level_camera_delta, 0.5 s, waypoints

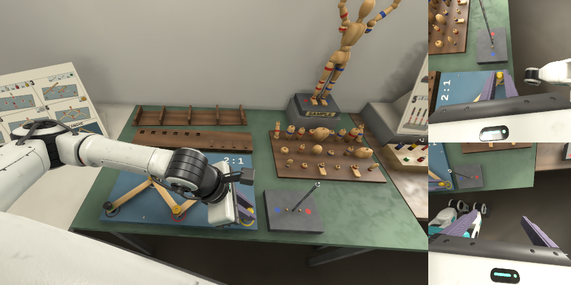R 387 265 30, 0 100 0, 96 0 -28, 128. L 94 483 169, 54 84 2, 3 0 -100, 21. Base. Head 16 50. Camera 564, 0 76 65, 100 0 0

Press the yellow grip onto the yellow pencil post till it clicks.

R500500500 L500510501500500500479 B500500500
